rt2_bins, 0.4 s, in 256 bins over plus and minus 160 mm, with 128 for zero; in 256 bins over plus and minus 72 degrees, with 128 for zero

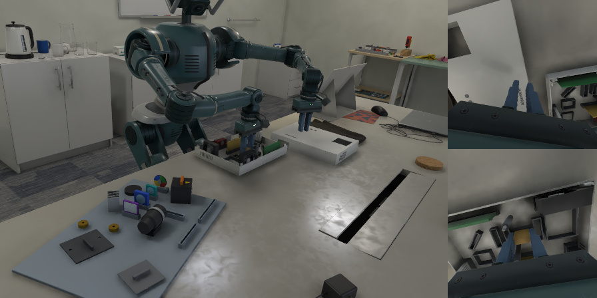R 384 -14 42, 1 0 -100, -3 -100 0, 29. L 483 226 104, 1 1 -100, -44 -90 -1, 16. Base. Camera 1093 -1048 578, -57 72 -40, 76 64 7

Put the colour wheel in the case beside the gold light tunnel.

0 128 128 130 128 128 128 153 128 128 128 128 128 128 218 128 128 128
